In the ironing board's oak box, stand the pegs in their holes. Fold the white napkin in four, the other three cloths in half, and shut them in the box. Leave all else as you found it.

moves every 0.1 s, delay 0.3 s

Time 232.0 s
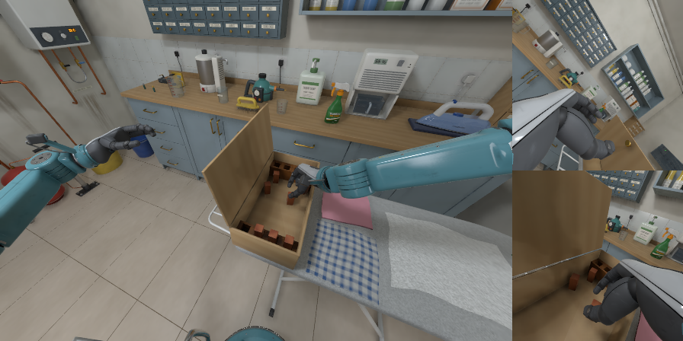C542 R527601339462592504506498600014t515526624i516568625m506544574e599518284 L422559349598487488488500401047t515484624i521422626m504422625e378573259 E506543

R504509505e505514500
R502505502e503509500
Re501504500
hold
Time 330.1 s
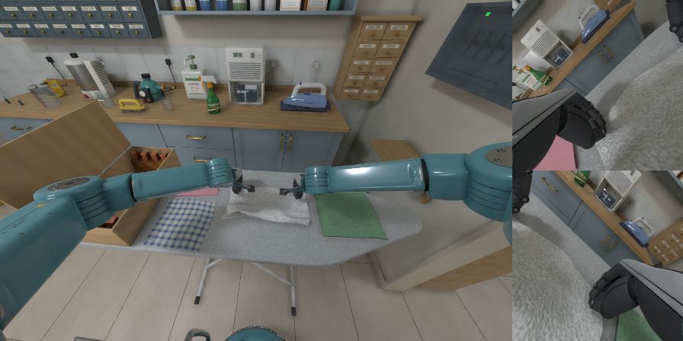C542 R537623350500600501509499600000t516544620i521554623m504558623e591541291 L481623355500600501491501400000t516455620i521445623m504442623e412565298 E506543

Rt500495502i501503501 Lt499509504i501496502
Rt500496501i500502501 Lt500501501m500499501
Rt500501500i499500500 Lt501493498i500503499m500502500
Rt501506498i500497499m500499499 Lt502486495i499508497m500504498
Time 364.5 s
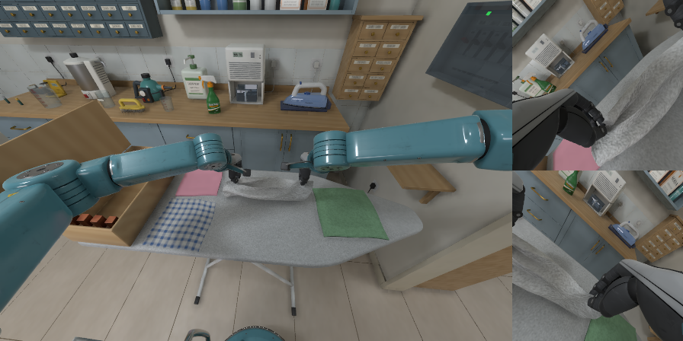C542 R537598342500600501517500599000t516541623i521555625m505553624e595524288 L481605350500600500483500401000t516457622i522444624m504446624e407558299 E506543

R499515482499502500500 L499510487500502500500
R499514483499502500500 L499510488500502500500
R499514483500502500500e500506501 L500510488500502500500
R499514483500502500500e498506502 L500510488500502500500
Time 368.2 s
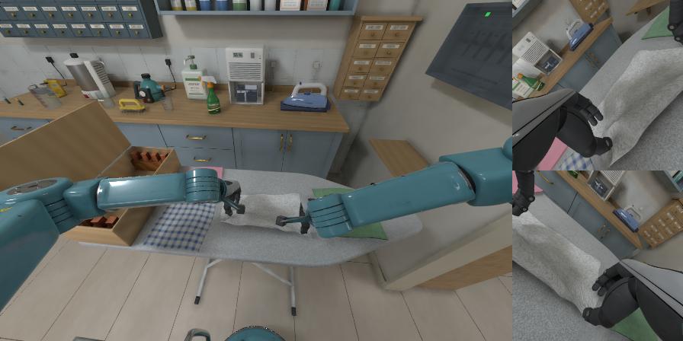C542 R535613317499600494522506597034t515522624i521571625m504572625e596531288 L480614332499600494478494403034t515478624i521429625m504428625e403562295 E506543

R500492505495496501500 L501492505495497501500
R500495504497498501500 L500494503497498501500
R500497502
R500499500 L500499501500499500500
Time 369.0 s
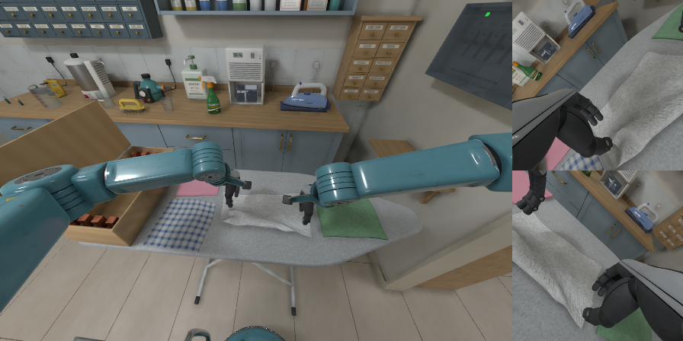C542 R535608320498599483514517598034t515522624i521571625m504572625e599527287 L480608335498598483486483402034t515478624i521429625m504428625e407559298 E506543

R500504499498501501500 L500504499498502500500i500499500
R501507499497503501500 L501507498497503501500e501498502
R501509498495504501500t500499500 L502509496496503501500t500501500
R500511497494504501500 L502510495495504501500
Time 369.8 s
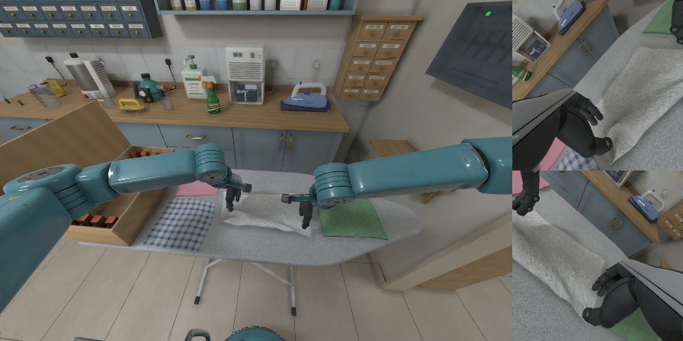C542 R535612318495597475520526595035t515522624i521572625m504572625e597530287 L480612332495597475480474405035t515478624i521428625m504428625e408559299 E506543

R500509500499501500500 L501509499499501500500
R500508500 L500508500
R500507500 L500507500
R500507500 L500506500
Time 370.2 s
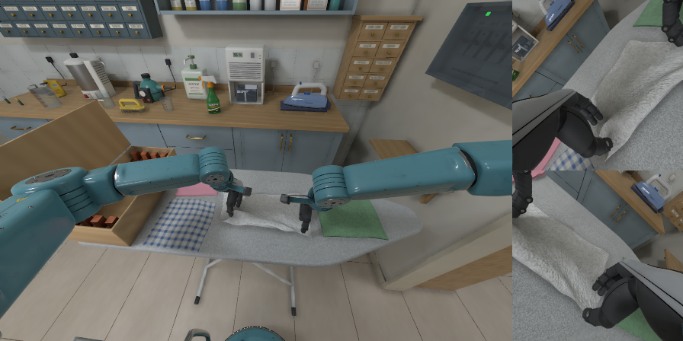C542 R535617318493595471523530592036t515522624i521572625m504572625e597532288 L481617331493595470477470408036t515478624i521428625m504427625e409561299 E506543

R500506500 L500506500
R500505500 L500505500
R500503500 L500503500
R500502500
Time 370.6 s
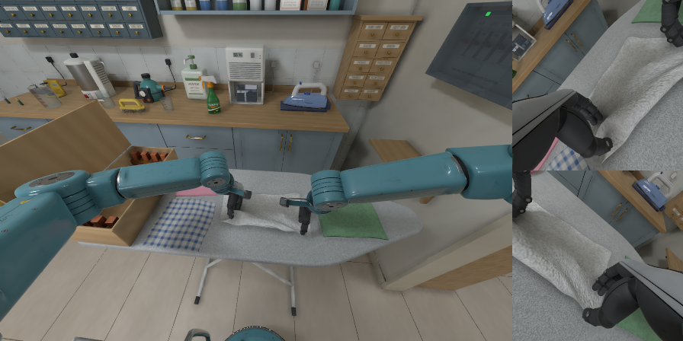C542 R535619318493595471523530592036t515522624i521572625m504572625e596534288 L481619331493595470477469408036t515478624i521428625m504427625e409562298 E506543

L500501500
hold
hold
hold
Ri500500501
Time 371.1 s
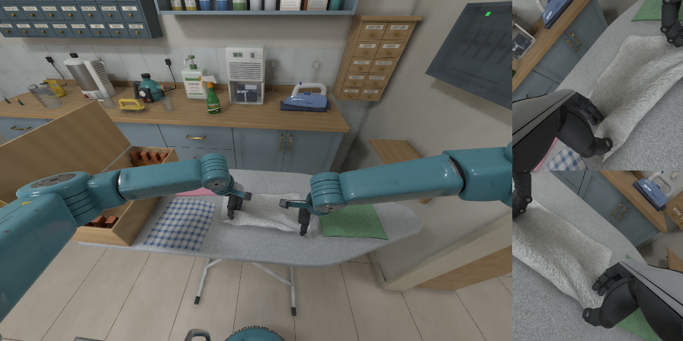C542 R535620318493595471523530592036t515522624i521572625m504572625e596535289 L481620331493595470477470408036t515478624i521428625m504428625e409562298 E506543

R500501501 L500501501
R499501503 L499501502i500499501
R499501506499499500500 L499501503499499500500
R499501510499498500500 L498501506499498500500i500498501
R499501512500498500500i500503500 L497501507500498500500
R499501512500498500500 L497501507500497500500i500496500
R498501511500498501500i500504501 L497501507
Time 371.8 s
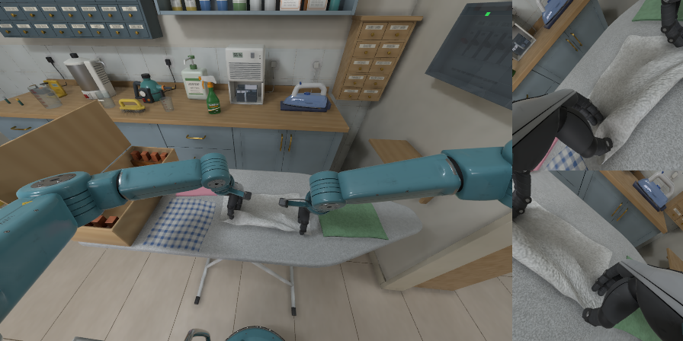C542 R535620319493595470523530592035t515521624i521570625m504572625e596535289 L481620332493595470477469408035t515478624i521430625m504428625e409562298 E506543

R498500511500497501500i500504501 L497501507500498501500i500495501
R499500511i500505501 L497501507500498501500i500495501
R499501511500498500500 L497501507500497500500
R499501508i500505500 L498501506i500495501
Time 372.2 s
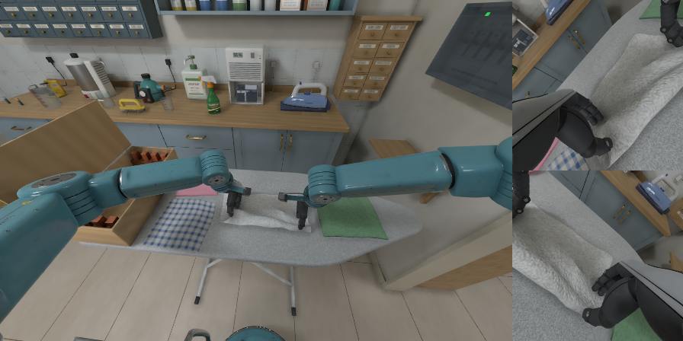C542 R535620324493595470519531593034t515521624i521570625m504572625e594535290 L479620335494595470480469407035t515478624i521429625m504428625e409562299 E506543

R499501506500499500500 Li500495500
Ri501505500 L499501502i500494500
hold
Li500495501
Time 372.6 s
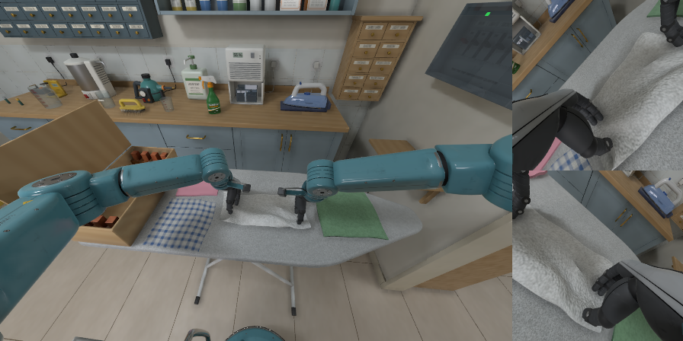C542 R534620328494595470517531594035t515521624i521572625m504572625e593536290 L479620337495595470483469406035t515478624i521429625m504428625e410562299 E506543

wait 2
R500501502 L499502502
R500501503499499500500i500503501 L499502503499499500500
R500501506497498500500e496497502 L499501504497498501500
R500501508497498500500 L498501506496498501500
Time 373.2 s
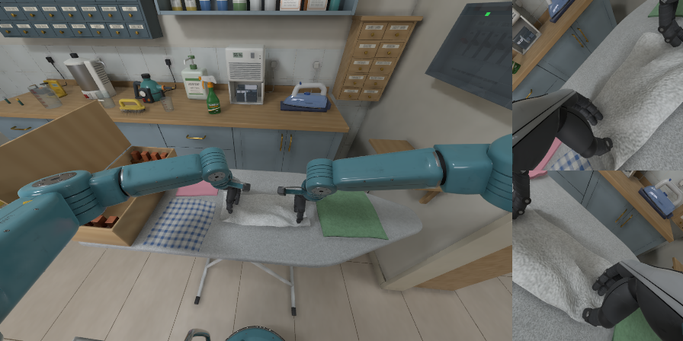C542 R534620328494595470517531594036t515521624i521573625m504572625e593536291 L479620337495595470483469406036t515478624i521428625m504428625e410562299 E506543

R499501510496498500500 L497501507496498501500
R499500510496498501500 L497501507496497501500
R499500510496498501500 L498501507497497501500
R499501510497498501500i501504501 L498501507497497501500
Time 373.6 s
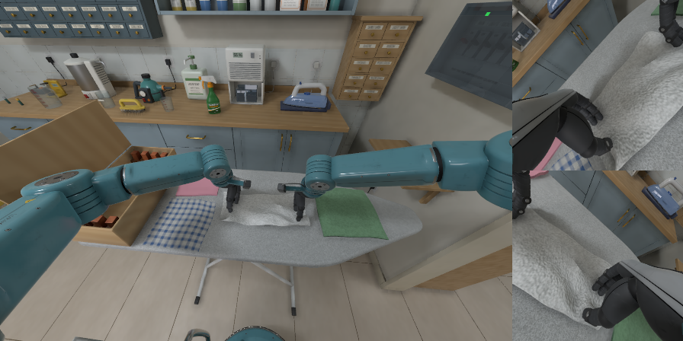C542 R534620331495594467514534593035t515521624i521571625m504572625e591535291 L478620338495594466485466407036t515478624i521428625m504428625e411562300 E506543

R499501511498498500500 L497501507
R499501511499498500500 L497501507499498500500
R499501510500497500500 L497502506500497500500i501495501
R499501510i500505500 L498502506500497500500
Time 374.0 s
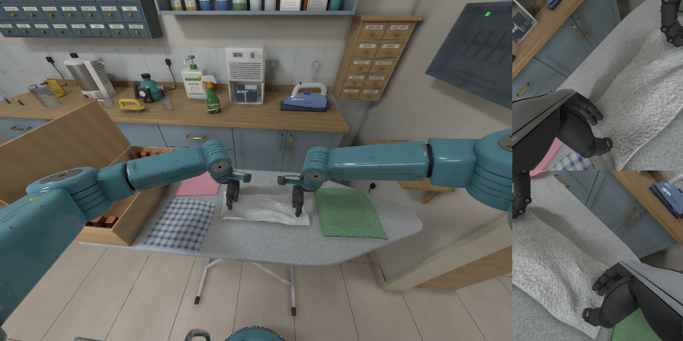C542 R534620335495592462511539592035t515521624i521572626m504572625e589536292 L477620341496592462489461408036t515478624i521428625m504428625e413561301 E506543

R499501510500498500500 L498502506
R499501510500498500500 L498501507499498500500i500494501
R499501510500498500500 L497501507500497500500
R499501510500498500500 L497502506500497501500
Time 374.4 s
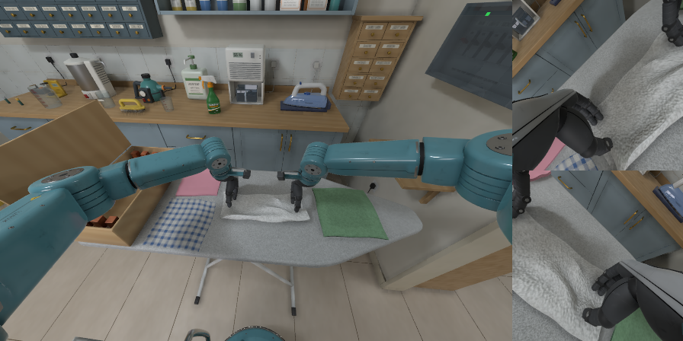C542 R533620339496592461508539592036t515521624i521572626m504572625e586537293 L477620343497592461492461408036t515478624i522429625m504428625e413561301 E506543

R499501510500498500500 L497502506
R499502511500498500500 L497502506500498500500i499494500
R499501511500497500500 L497502507500497500500
R499501509i500504501 L497502506
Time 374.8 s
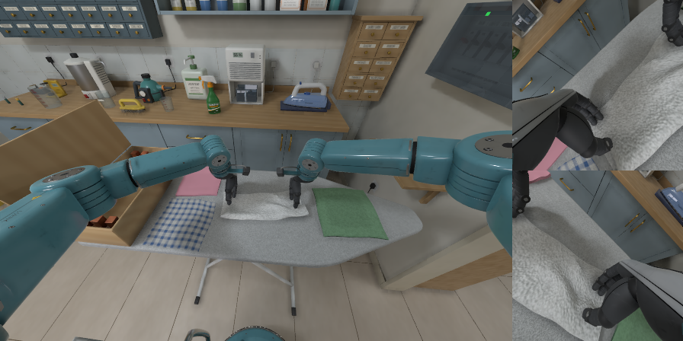C542 R533620343498592461505539592036t515521624i521573625m504572625e584539294 L476619346498592461495461408036t515478624i522428626m504428625e414561301 E506543

R499501507500499500500 L498502505
R499501505500499500500 L498502503500499500500
hold
hold
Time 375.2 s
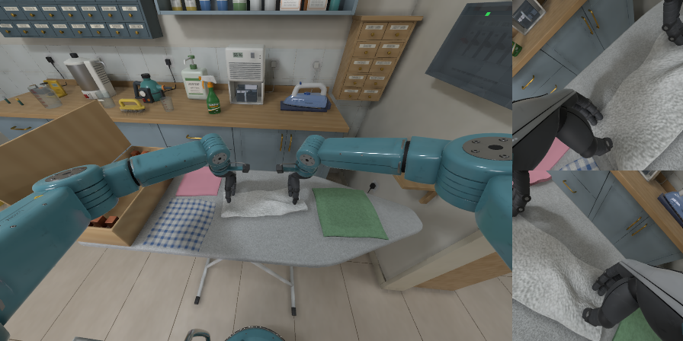C542 R532620347499592461502539592036t515521624i521572625m504572625e582540295 L475620348499592461497461408036t515478624i521428625m504428625e415561301 E506543

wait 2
Li501494501
Rt500499500m500501500
R500502499502499500500i501504500
R501502498504498500500t500497500i501507500m500503500e504495499 L500502502
R501502497505497500500
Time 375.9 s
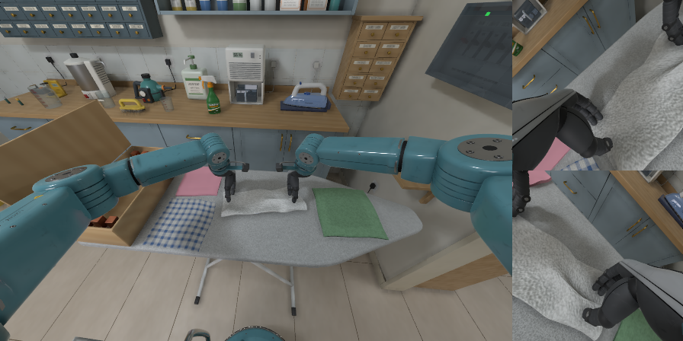C542 R532620348499592461502539592036t515521624i521573626m504572625e581540295 L475620348500592461498461408036t515478624i521428625m504428625e415561301 E506543

R501502497506496500500t500495500i500510500m500504500
R502502496507495500500i500509500 L499502501i500495501
R502502496508495500500t500495500i500511500m500505500 L499502502
R502502495508495500500i500510500
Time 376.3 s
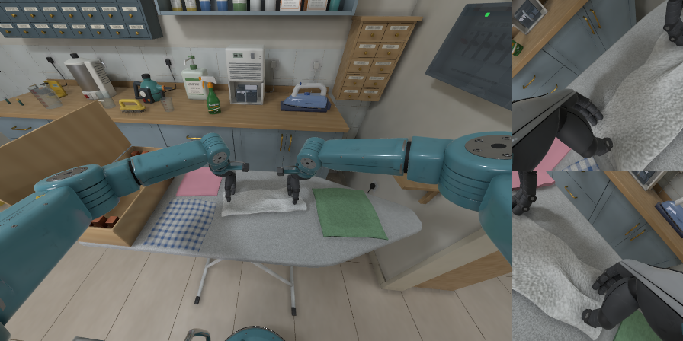C542 R533620347501595468498532595042t515518624i521575625m504575625e584539294 L475620349500592461498461408036t515479624i521427625m504428625e415561302 E506543

R501503495507496501500 L500502502
R501503497507497501500
R501504498507498501500 L500502502499499500500
R501504498507498501500i501502500 Li500494500
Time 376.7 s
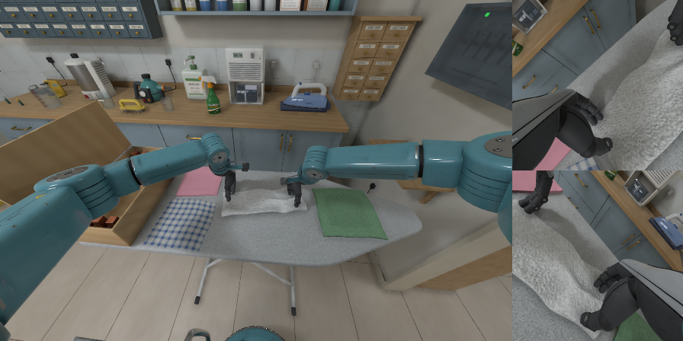C542 R533621345502598480491521597053t515514624i521583625m504580625e589538292 L475620349500592461498461408036t515479624i521428626m504428625e415561302 E506543

R501504498507498501500i501501500e505501498 L499502501500499501500
R501504498507498501500t501500501i501500501 L499502502
R500504498507498501500t501502500
R501504498507499501500t501507500i499495500m500498500 L499502502500499500500
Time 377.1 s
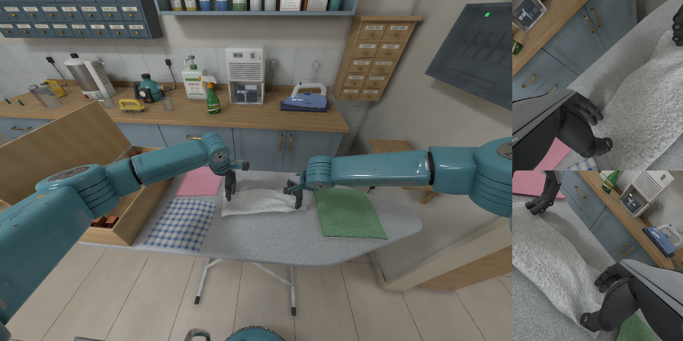C542 R533621345501599489488511599054t515513624i521585625m504580625e591538291 L475620349500592461498461408036t515479624i521428625m504428625e416561302 E506543

R501504498506499501500t501513498i499491499m500496499
R500503499504499501500t501516498i499488499m500494499
Rt500510499i500492500
R500502500501500500500t500505500m500496500
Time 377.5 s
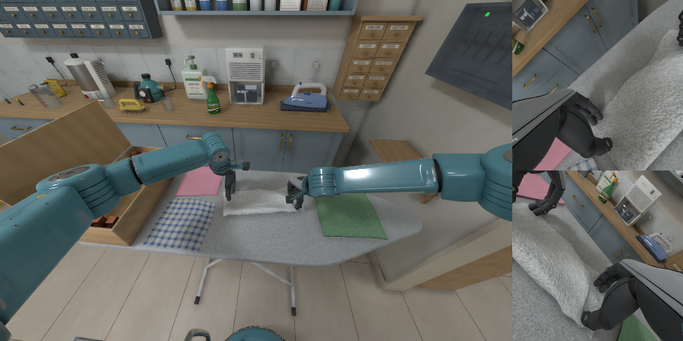C542 R534622345500600500485500599045t516519624i521581625m504579625e595540289 L475620350500592461499461408036t515479624i521428625m504428625e416561302 E506543

Rt500500501i500499500m500497501 Li500494501
Rm500497501
Rt500499501
Rm500498500
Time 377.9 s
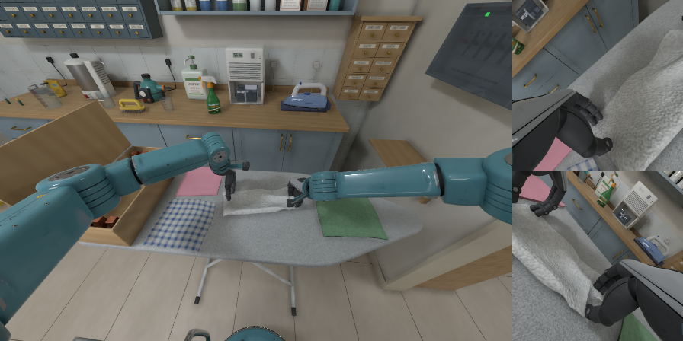C542 R534622345500600502484498599031t516528623i521573625m504573624e595541289 L475620350500592461499461408036t515479624i521428625m504428625e416561302 E506543

hold
Rt499497500i500501500m500500501 Li500495501
R500502501t499492500i500504500m500505500
R500502502t499491500i500503500
R500502503t500486501i500508500m500510500
R500502503t500492501i500502500m500504500 Li500494501
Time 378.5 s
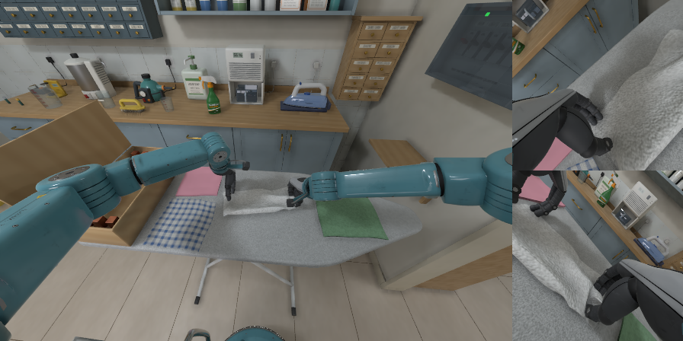C542 R534622345500600502485498599030t516527624i521573625m504571625e595541289 L475620350500592462499462408036t515479624i521428625m504428625e416561302 E506543

R500502502t500486500i500506500m500507500
R499503502t499490500i500502500m500503500
R499503502t499484500i500508500m500508500
R499502501t499490500i500503500m500502500
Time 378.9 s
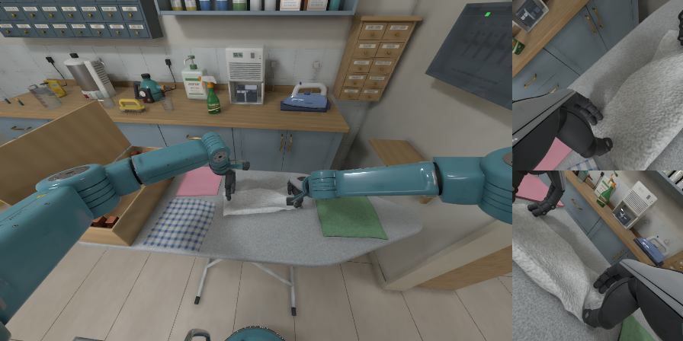C542 R534622346500600502485498599046t516518624i521579625m504579625e595541289 L475620350500592462499462408036t515479624i521428625m504428625e416561302 E506543

R500502501t500485499i500507500m500507500
R500502502t500491499i500502500m500503500
R500502502t500487499i500507500m500508500
R499502502m500505500
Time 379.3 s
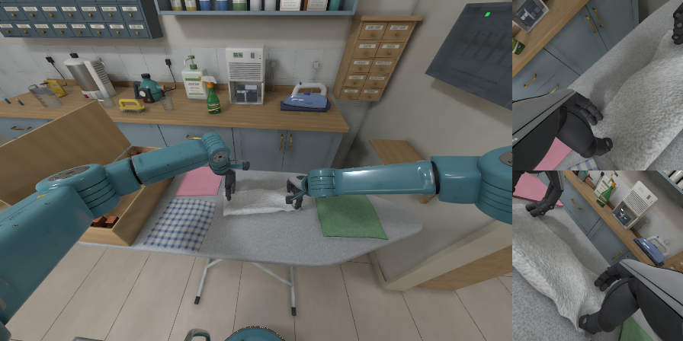C542 R533622347500600502485498599063t515507624i521585625m504585625e594541290 L475620350500592462499462408036t515479624i521428625m504428625e416561302 E506543

R499502502t500489499i500507500m500508500
R500502503499500500500i500505500m500505500
R500501503t500492499i500505500m500505500
R500501502t500495499m500505500 Li500493501
